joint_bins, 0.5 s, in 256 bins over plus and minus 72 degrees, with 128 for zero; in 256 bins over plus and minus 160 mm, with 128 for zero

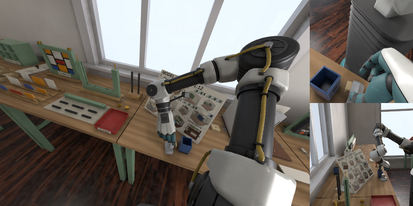R joints -5 126 125 145 -85 -99, 248 -366 97, -30 -27 -91, -64 77 -2, 25, tips 15 19 124, 15 74 125, 6 44 74, -10 40 66, -21 39 59. Torso joints 199. Base. Head -45 30. Camera 145 -69 504, 51 -61 -60, -70 -71 13

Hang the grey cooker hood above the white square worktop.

115 131 127 125 140 124 65 128 128 128 128 128 128 128 128 128 128 128 128 128 128 128 128 128 128 128 128 128
